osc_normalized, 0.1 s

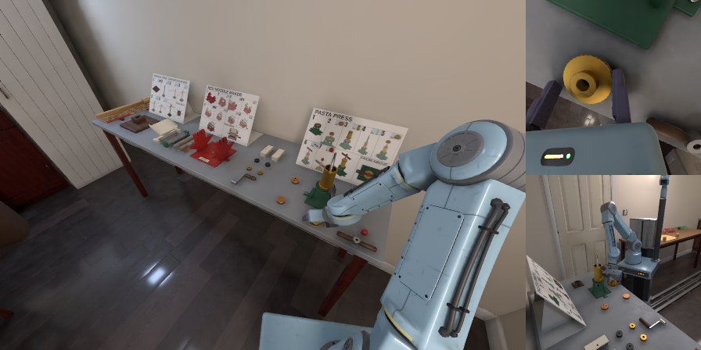R 513 12 17, 48 8 -87, 17 -98 1, 72. Base. Camera 24 195 641, 75 9 -65, 12 -99 0

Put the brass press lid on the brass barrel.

[0.000, 0.000, 0.000, 0.000, 0.000, 0.000, -0.38, 0.000, 0.000, 0.000]
